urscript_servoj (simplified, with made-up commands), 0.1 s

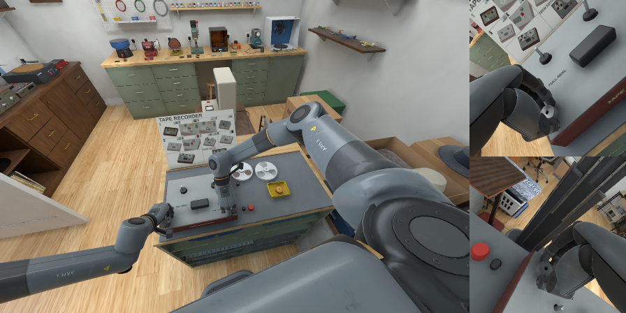R joints 78 37 -118 75 -48 68 38, 402 -102 88, 0 0 -100, -99 13 0, 18, tips 16 29 123, 25 64 124, 6 62 124, -13 41 65. L joints 57 68 -113 119 -8 -44 106, 437 157 85, 0 1 -100, -96 28 0, 18, tips 17 -29 123, 25 -63 124, 6 -63 125, -14 -58 121. Torso joints 830. Base. Head -19 49. Camera 124 -25 753, 62 -22 -75, -33 -94 0
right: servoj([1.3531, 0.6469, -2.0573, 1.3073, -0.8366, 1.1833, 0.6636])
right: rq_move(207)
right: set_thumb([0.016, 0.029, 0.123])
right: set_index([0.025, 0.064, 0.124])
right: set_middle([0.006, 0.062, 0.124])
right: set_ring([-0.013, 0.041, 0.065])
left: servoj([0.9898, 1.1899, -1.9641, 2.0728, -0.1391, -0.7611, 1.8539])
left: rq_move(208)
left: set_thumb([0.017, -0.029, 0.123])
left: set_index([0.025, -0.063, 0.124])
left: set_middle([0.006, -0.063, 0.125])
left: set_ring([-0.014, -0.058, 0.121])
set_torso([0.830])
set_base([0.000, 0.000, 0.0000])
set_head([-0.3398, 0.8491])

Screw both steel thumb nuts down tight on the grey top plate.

right: servoj([1.2858, 0.8044, -2.0215, 1.4179, -0.7196, 0.9647, 0.9281])
right: rq_move(249)
right: set_thumb([0.017, 0.037, 0.121])
right: set_index([0.025, 0.059, 0.123])
right: set_middle([0.006, 0.060, 0.123])
right: set_ring([-0.013, 0.041, 0.062])
left: servoj([1.0556, 1.2421, -2.0007, 1.9492, -0.2749, -0.2820, 1.6062])
left: rq_move(247)
left: set_thumb([0.017, -0.039, 0.121])
left: set_index([0.025, -0.059, 0.123])
left: set_middle([0.006, -0.060, 0.123])
set_base([0.000, 0.000, -0.0003])
